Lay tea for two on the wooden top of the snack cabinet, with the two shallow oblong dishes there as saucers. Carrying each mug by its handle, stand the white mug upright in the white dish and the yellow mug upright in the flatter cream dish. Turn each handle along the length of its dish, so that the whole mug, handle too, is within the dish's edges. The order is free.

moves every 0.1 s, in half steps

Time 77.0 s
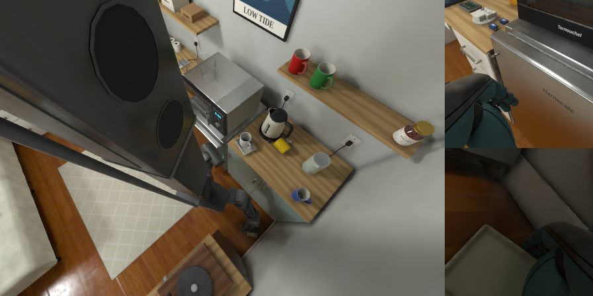C566 R570996228501600500598499483096t515485622i521613620m504610624r487609621e554865254 L415779400543590492529478407096t515512623i521394624m504394625r487393622e332785357

Rt500521505i500489504m500493501r500497501
Rt500521504i500490503m500491501
Rm500491502r500496501
Rr500495501
R498500500m500491502
R498498502t499519504
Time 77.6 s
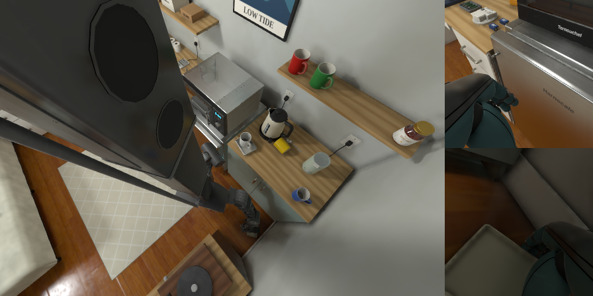C566 R569996228500600500598500483096t516489623i521610621m504610624r487609620e554865254 L415778400543590492529478407096t515512623i521394624m504394625r487393622e332785357

R498496502
R498492502
R500486500
R502482500
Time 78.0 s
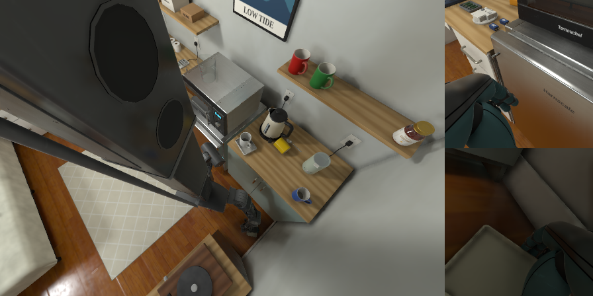C566 R569995228500600500598500483096t516488623i521609621m504609624r487608620e557863254 L415778400543590492529478407096t515512623i521394624m504394625r487393622e332785357

R502476502
R500472504
R495462507
R489454509
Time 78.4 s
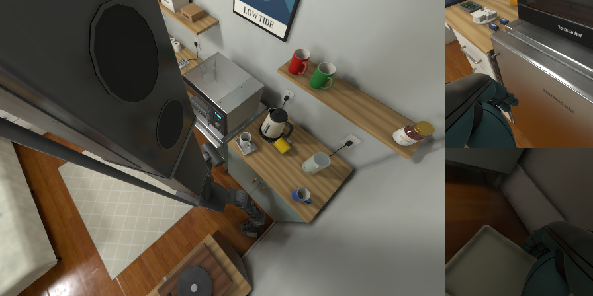C566 R568989228500600500598500482096t516488623i521609621m504609624r487608620e564859253 L415778400543590492529478407096t515512623i521394624m504394625r487393622e332785357

R483442512
R475436512
R467432513
R463434514
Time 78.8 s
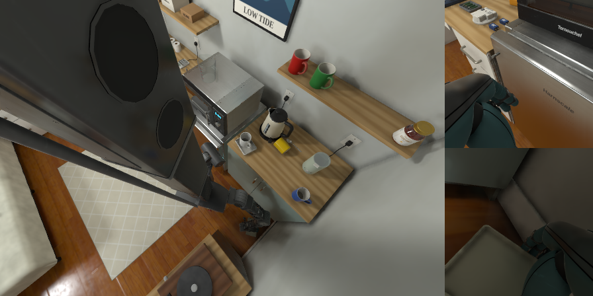C566 R564978230500600499598500482096t516488623i521609621m504609624r487608620e574851253 L415778400543590492529478407096t515512623i521394624m504394625r487393622e332785357

R467438513
R471448511
R479458508t498520503i500492502r501496501
R482468506
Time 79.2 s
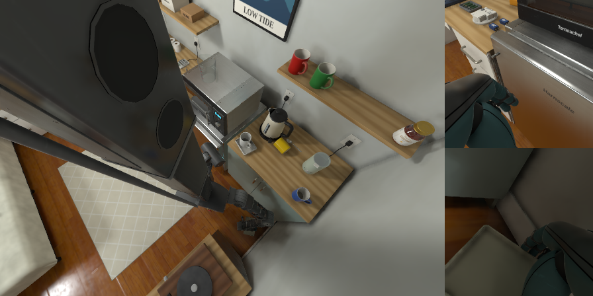C566 R558965233500600499598500482096t516488623i521609621m504609624r487608620e579845252 L415778400543590492529478407096t515512623i521394624m504394625r487393622e332785357

R488480503
hold
R500498500
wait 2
R500498500 L500498500
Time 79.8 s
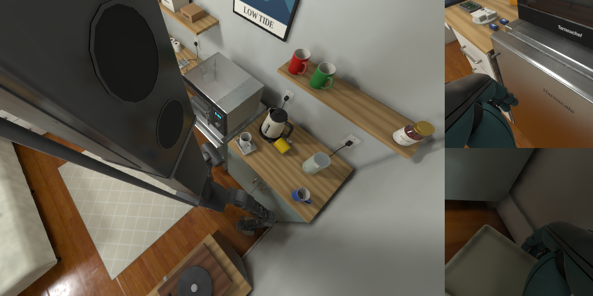C566 R556963233500600500598500482096t515488623i521609621m504609624r487608620e580844252 L415778400543590492529478407096t515512623i521394624m504394625r487393622e332785357

R500492500e500492500 L500492500e500492500
R500484500e500484500 L500484500e500484500
R500474500e500474500 L500474500e500474498
R500468500e500466500 L500468500e500466498
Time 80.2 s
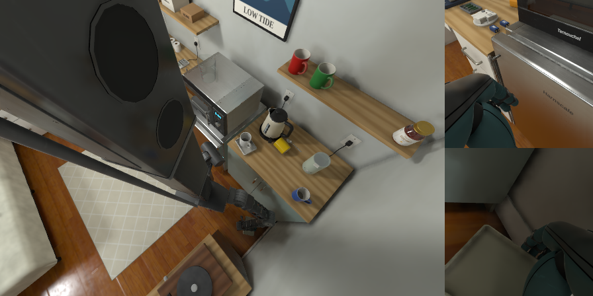C566 R556960233500600500598500482096t515488623i521609621m504609624r487608620e580841252 L415775400543590492529478407096t515512623i521394624m504394625r487393622e332782357

R500458500e500458500 L500458500e500458500
R500450500e502452500 L500452500e502454504
R500444500e506448499 L500444500e505452508
R500448500e504452500 L500448500e502454504
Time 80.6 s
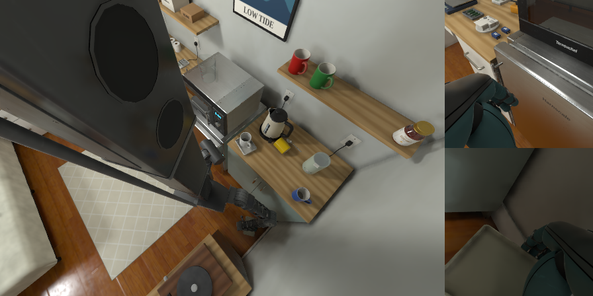C566 R556950233500600500598500482096t515488623i521609621m504609624r487608620e580832252 L415766400543590492529478407096t515512623i521394624m504394625r487393622e332773358

R502454500e500456500 L500454500e500456500
R500456500e500456500 L500456500e500456500
R500458498e500456500 L500458500e500456500
R500456500e500456500 L500456500e500456500
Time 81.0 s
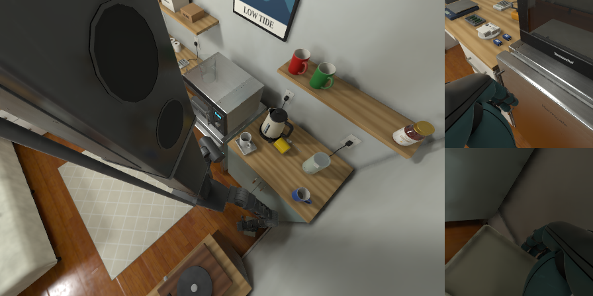C566 R556941233500600500598500482096t515488623i521609621m504609624r487608620e580823252 L415756400543590492529478407096t515512623i521394624m504394625r487393622e333764358

R500458500e498456500 L500458500e498456498
R500454500e498454500 L500456500e500454498
R500454500t499519504i500493503m501492501r500495502e500454500 L500454500e500454498
R500454500e502454500 L500454500e500456500
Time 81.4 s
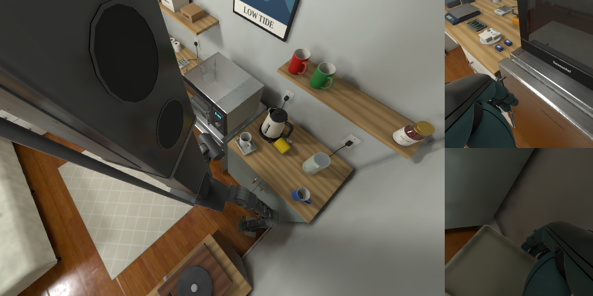C566 R556932233500600500598500482096t515488623i521610621m504609624r487609620e580814252 L415748400543590492529478407096t515512623i521394624m504394625r487393622e332755358

R500456500e500458500 L500458500e500458500
R500454500t499519504r500494502e500456500 L500456500e500456500
R500456500e500456500 L500456500e500456500
R500456500e500456500 L500456500e500456500
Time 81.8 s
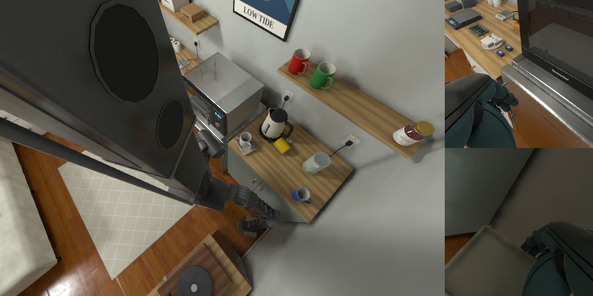C566 R556923233500600500598500482096t515488623i521609622m505609624r487608621e580805252 L415738400543590492529478407096t515512623i521394624m504394625r487393622e333746358

R500458500e498458500 L500460500e500458498
R500456500e500456500 L500456500e500456500
R500458500e500456500 L500456500e500456500
R500454500e500456500 L500454500e500456500
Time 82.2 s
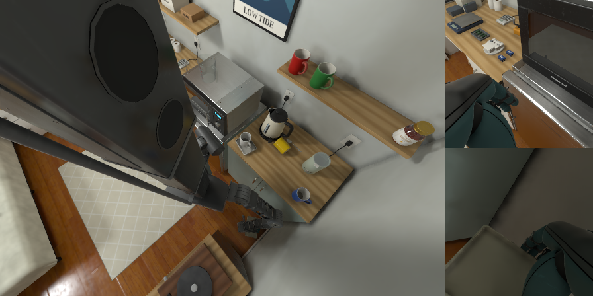C566 R556914233500600500598500482096t515488623i521609622m505609624r487608621e580796252 L415730400543590492529478407096t515512623i521394624m504394625r487393622e333738358

R500454500e500454500 L500454500e500456500
R500454500r500493502e500454500 L500456498e500454500
R500454500e500454500 L500454500e500454500
R500456500e500454500 L500456500e500454498
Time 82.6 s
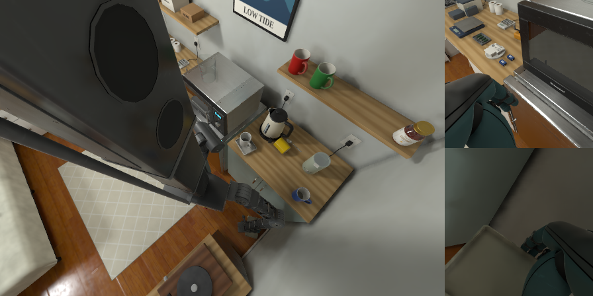C566 R556905233500600500598500482096t515488623i521609622m505609624r487608621e580787252 L415721400543590492529478407096t515512623i521394624m504394625r487393622e333729358

R500456500e500456500 L500456500e500454500
R500456500e500456500 L500456500e500456500
R500454500e500456500 L500456500e500456500
R502454500e500454500 L500456500e500456500
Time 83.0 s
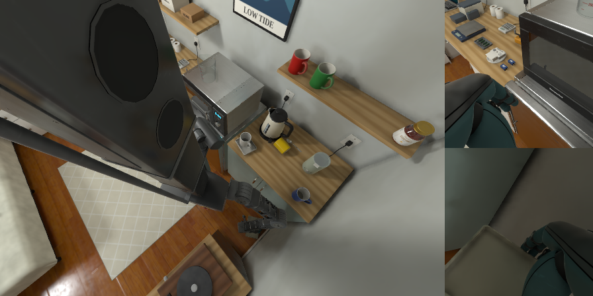C566 R556896233500600500598500482096t515487623i521609622m505609624r487608621e580778252 L415712400543590492529478407096t515512623i521394624m504394625r487393622e333720358

R502458500e498456500 L500458500e498456498
R500464500e494460501 L500464500e495458494
R498472500e494470501 L500474500e495466492
R498482500e498480500 L500482500e498478496
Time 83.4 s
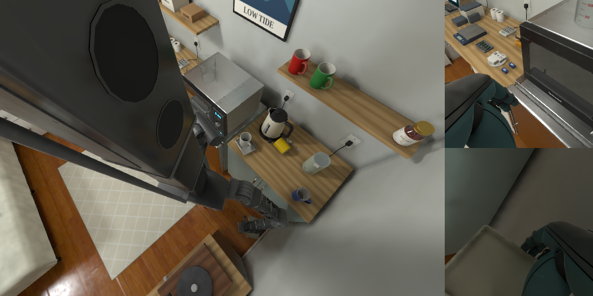C566 R556889233500600500598500482096t515487623i521609622m505609624r487608621e579770252 L415705400543590492529478407096t515512623i521394624m504394625r487393622e332711357

R500490500
Ri499494502m500492502
hold
hold
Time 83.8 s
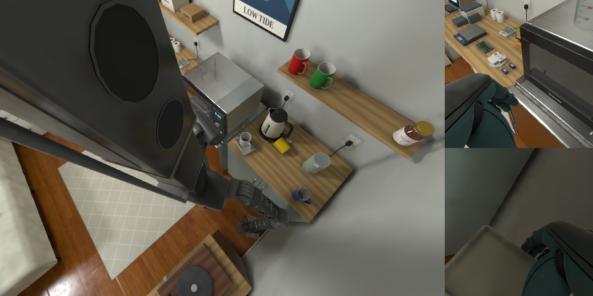C566 R556888233500600500598500482096t515488623i520609622m504609625r487608621e580769252 L415704400543590492529478407096t515512623i521394624m504394625r487393622e332710357

hold
R500496498 L500496500
R502490498e500490500 L500490500e500490500
R500484500e498482500 L500482500e500482500
R500476502e498474500 L500476500e500474500
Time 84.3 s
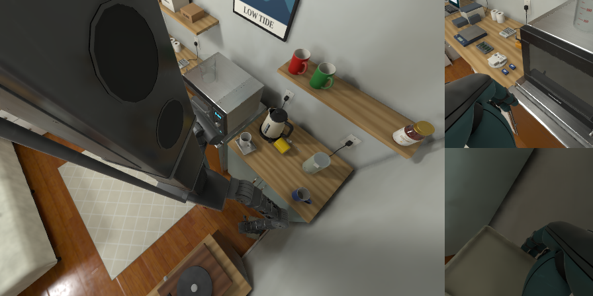C566 R556887233500600500598500482096t515487623i520609622m504608625r487608621e580768252 L415702400543590492529478407096t515512623i521394624m504394625r487393622e332709357

R498470502e500470500 L500472500e500470500
R502462498e502462500 L500462500e500462500
R502456498e502456500 L500456500e500456502
R500448500e502452500 L500450500e502452504
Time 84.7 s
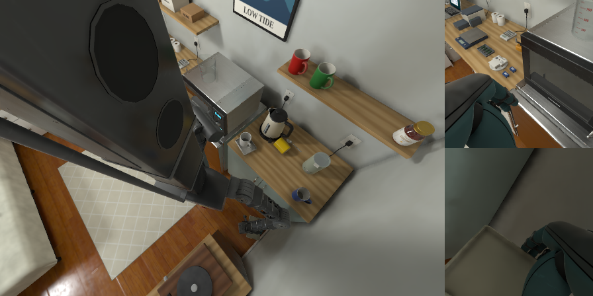C566 R556879233500600500598500482096t515487623i520609622m504608625r487608621e580761252 L415695400543590492529478407096t515512623i521394624m504394625r487393622e332701357

R498442502e506448499 L500444500e503450506
R500446500e506450499 L500446500e503452506
R502454500e502454500 L500454500e502456502
R500458500e498458500 L500458500e500456500
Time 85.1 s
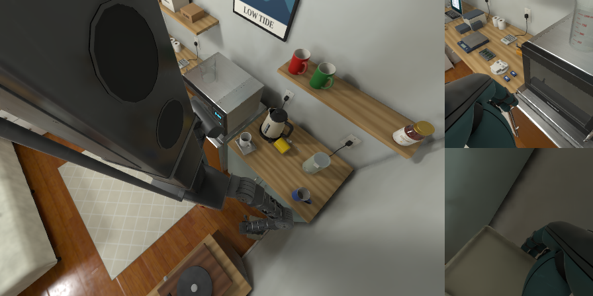C566 R556869233500600500598500482096t515487623i520609622m504608625r487608621e580751252 L415684400543590492529478407096t515512623i521394624m504394625r487393622e333692358

R500458500t498519504i501494502r501493502e498456500 L500456500e500454498
R500456500e500456500 L500456500e500454498
R500454500e502456500 L500456500e500456500
R500454500e502456500 L500458498e500458502
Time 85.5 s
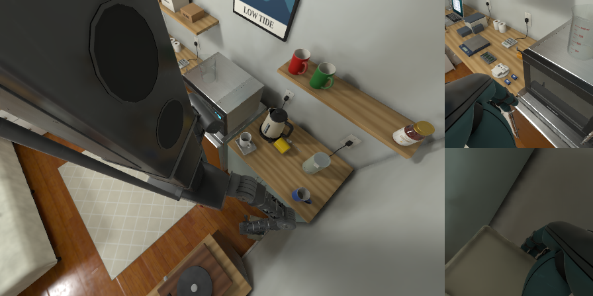C566 R556860233500600500598500482096t515487623i521609622m504608625r487608622e580742252 L415675400543590492529478407096t515512623i521394624m504394625r487393622e333683358

R500458500e500458500 L500458500e500458500
R500460500e498458500 L500460500e500458500
R500456500e500456500 L500454500e500456500
R500454500e500454500 L500456500e500456500
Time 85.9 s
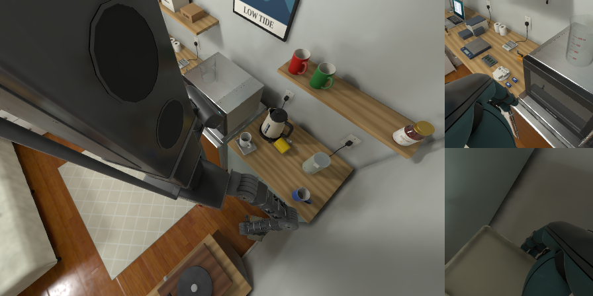C566 R556851233500600500598500482096t515487623i521609622m504608625r487608622e580733252 L415667400543590492529478407096t515512623i521394624m504394625r487393622e333675358

R500456500e500456500 L500456500e500454498
R500458500e500458500 L500458500e500456498
R500458500e500458500 L500458500e500458500
R500456500e500456500 L500458500e500458502
